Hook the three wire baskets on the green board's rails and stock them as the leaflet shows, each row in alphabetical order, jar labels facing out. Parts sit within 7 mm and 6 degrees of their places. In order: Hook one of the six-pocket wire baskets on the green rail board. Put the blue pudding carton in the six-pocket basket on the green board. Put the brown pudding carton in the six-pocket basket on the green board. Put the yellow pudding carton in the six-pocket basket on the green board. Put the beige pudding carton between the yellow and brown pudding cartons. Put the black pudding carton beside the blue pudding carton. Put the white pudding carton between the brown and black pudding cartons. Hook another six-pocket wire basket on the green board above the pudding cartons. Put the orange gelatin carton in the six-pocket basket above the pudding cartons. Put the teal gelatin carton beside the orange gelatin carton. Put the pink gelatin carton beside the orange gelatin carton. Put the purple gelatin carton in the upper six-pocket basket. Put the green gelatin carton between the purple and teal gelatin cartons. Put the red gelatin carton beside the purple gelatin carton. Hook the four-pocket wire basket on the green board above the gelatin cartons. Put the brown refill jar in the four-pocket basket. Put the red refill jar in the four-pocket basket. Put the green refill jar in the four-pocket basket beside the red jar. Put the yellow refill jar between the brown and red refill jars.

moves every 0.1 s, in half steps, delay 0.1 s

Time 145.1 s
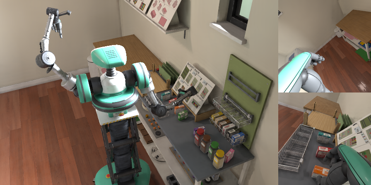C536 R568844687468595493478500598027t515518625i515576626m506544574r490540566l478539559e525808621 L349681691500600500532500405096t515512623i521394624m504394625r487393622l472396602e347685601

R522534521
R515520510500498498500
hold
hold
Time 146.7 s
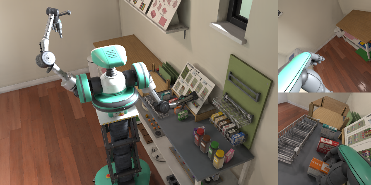C536 R572862692470595491468498595027t515518625i515576626m506544574r490540566l478539559e529807628 L349681691500600500532500405096t515512623i521394624m504394625r487393622l472396602e347685601

Rt500507500i500494500
hold
Rt500506500i500493500
Rt500505500i500493500
Rt500505500i500493500
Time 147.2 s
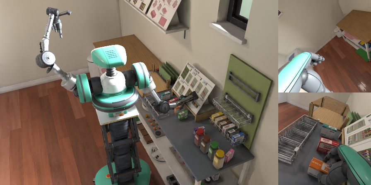C536 R572862692470595491468499595016t515525625i515569626m506544574r490540566l478539559e529808627 L349681691500600500532500405096t515512623i521394624m504394625r487393622l472396602e347685601

Rt500505500i500493500
Rt500503499i500494498
Rt501510497i502488496m500500498r500500498l501500499
Rt502517495i503483494m500500497r500500497l501500497
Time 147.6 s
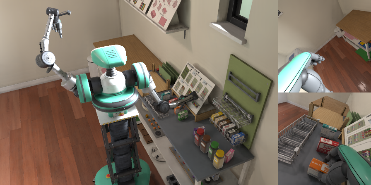C536 R572862692470595491468499595013t515526625i515565626m506544574r490540566l478539559e529808627 L349681691500600500532500405096t515512623i521394624m504394625r487393622l472396602e347685601

Rt502519494m500500497r500500497
Ri503483495m500500497r500500497l501500497
Rm500500497r500500497
R500488500m500500497r500500497l500500498
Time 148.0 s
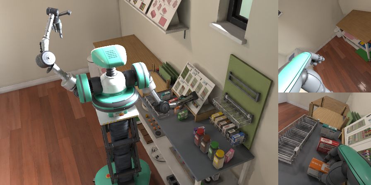C536 R572862692470595491468499595011t515528624i516565626m507544570r490540562l479539556e529808627 L349681691500600500532500405096t515512623i521394624m504394625r487393622l472396602e347685601

R500470500t502517495i502482494m500500497r500500497l500500498
R502448498500502500500
R505428492m500500497r500501497l500501498
R508422487500510502500
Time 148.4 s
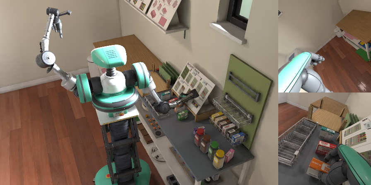C536 R572854691470595492469499595011t515528624i516565626m507544567r490540559l479539553e529807626 L349681691500600500532500405096t515512623i521394624m504394625r487393622l472396602e347685601

R515430477500526502500m500500497l500501498
R517442470500536502500
R520448464500538500500m500501498r499501499l500501499
R523450460500538500500
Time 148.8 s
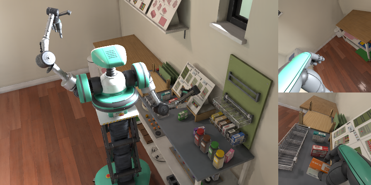C536 R575840686468595497488499599011t515528624i516565626m507544563r490541557l478541551e528807621 L349681691500600500532500405096t515512623i521394624m504394625r487393622l472396602e347685601

R525452458500538502500
R525456458500536502500r500502499e481504486
R525458457500536500500
R525458455500538500500
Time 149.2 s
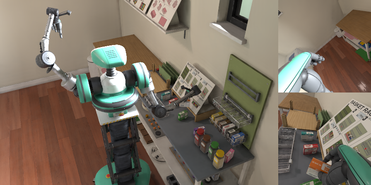C536 R581830678468595506516499599012t515528624i516565626m507545563r490543556l478541551e523807617 L349681691500600500532500405096t515512623i521394624m504394625r487393622l472396602e347685601

R527458453498538500500
R527460455498538500500
R527462453500538500500
R527464453500538500500
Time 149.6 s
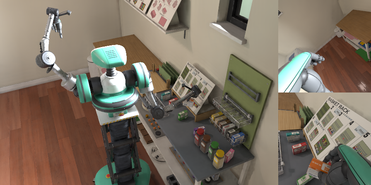C536 R587821668471595515543499590012t515528624i516565626m507545563r490543556l478542551e520807613 L349681691500600500532500405096t515512623i521394624m504394625r487393622l472396602e347685601

R527464453500536500500
R528464451500536502500
R528464451500538502500
R528466451500538500500
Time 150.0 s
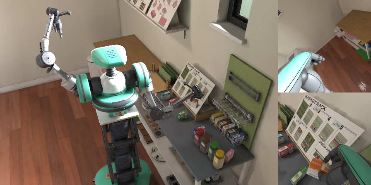C536 R593814658475594522566500575012t515528624i516565626m507545563r490543556l478542551e519807610 L349681691500600500532500405096t515512623i521394624m504394625r487393622l472396602e347685601

R528466451498538500500
R528466451498538500500e504496496
R529466453500538500500
R529466453500536500500
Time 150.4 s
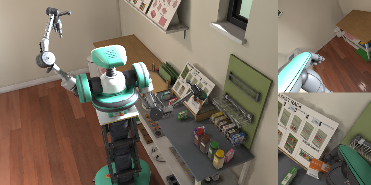C536 R599807647482594528585500553012t515528624i516565626m507545563r490543556l478542551e519806608 L349681691500600500532500405096t515512623i521394624m504394625r487393622l472396602e347685601

R528466451498536500500
R528466451498538500500
R527466453500538500500
R527466453500538498500
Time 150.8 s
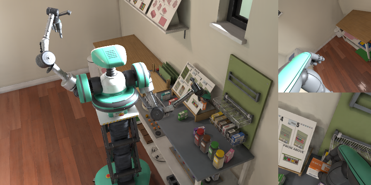C536 R606800637490594531596501527012t515528624i516565626m507545563r490543556l478542551e521804607 L349681691500600500532500405096t515512623i521394624m504394625r487393622l472396602e347685601

R527466453498538498500
R527466453498538500500
R527466453500538500500
R527466453500538500500
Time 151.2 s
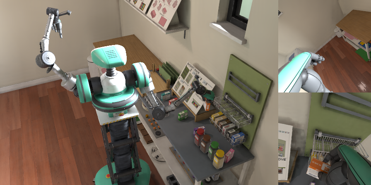C536 R612793627499595532600501499012t515528624i516565626m507545563r490543556l478542551e524801605 L349681691500600500532500405096t515512623i521394624m504394625r487393622l472396602e347685601

R529464453500538500500
R529466453498538500500
R529468453498538500500
R531468455500536500500
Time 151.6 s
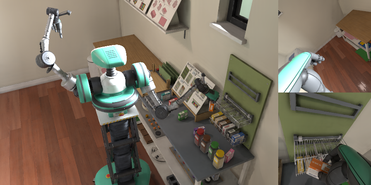C536 R619786617508595531596501471012t515528624i516565626m507545563r490543556l478542551e529797603 L349681691500600500532500405096t515512623i521394624m504394625r487393622l472396602e347685601

R533468455500536500500
R533470455498538500500
R535470456498540500500
R537470458498538498500
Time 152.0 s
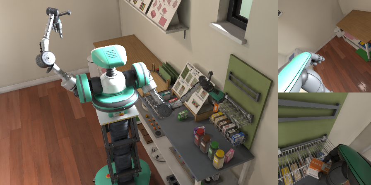C536 R627780607516595528584502446012t515528624i516565626m507545563r490543556l478542551e535792601 L349681691500600500532500405096t515512623i521394624m504394625r487393622l472396602e347685601

R539472458498538498500
R541476460500538500500
R544478463500538500500
R548482467498538500500t503517496
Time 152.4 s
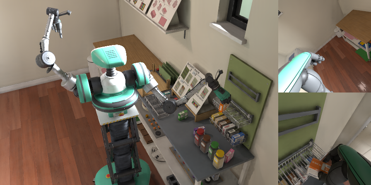C536 R636774598522595522566502425012t515528624i516565626m507545563r490543556l478542551e543784601 L349681691500600500532500405096t515512623i521394624m504394625r487393622l472396602e347685601

R553488472498538500500
R559498480498534498500
R561510493498528498500
R558520506498518500500
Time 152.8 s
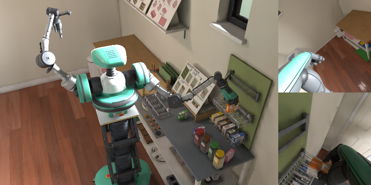C536 R648773592527595515544502410012t516528625i516565626m507545563r490543556l478542551e551775604 L349681691500600500532500405096t515512623i521394624m504394625r487393622l472396602e347685601

R549524515
R531520513
R513510508500500498500
R502500502
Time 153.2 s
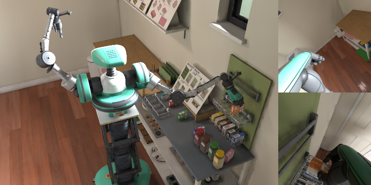C536 R657778594528595513539501408012t516528625i516565626m507545563r490543556l478542551e557770610 L349681691500600500532500405096t515512623i521394624m504394625r487393622l472396602e347685601

hold
hold
R509508505
R519520508500498502500
